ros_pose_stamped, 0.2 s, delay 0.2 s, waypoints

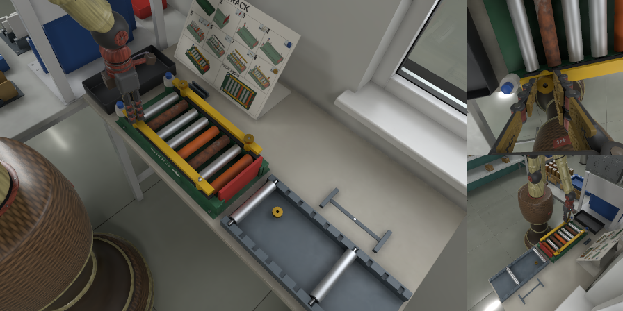R 448 -43 916, -1 0 -100, -34 -94 0, 27. Camera 58 -618 1694, 48 27 -84, 57 -82 6
pose: {position: {x: 0.4485, y: -0.0433, z: 0.9157}, orientation: {x: 0.985, y: -0.175, z: -0.006, w: 0.001}}
gripper: {position: 0.0271}

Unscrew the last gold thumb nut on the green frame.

pose: {position: {x: 0.4491, y: -0.0439, z: 0.9189}, orientation: {x: 0.945, y: -0.326, z: -0.006, w: 0.000}}
gripper: {position: 0.0352}
